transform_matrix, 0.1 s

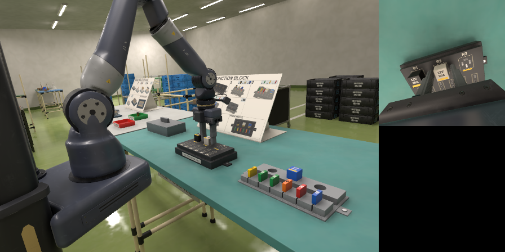R 404 -176 908, 1 0 -100, -40 -92 0, 42. Base. Camera -303 -529 1173, 83 50 -25, 50 -86 -9
matrix: 0.916 -0.402 0.006 0.404 -0.402 -0.916 -0.002 -0.176 0.006 -0.001 -1.000 0.908; gripper: 0.042
base: 0.000 0.000 0.000

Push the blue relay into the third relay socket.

matrix: 0.916 -0.402 0.005 0.405 -0.402 -0.916 -0.001 -0.176 0.005 -0.001 -1.000 0.909
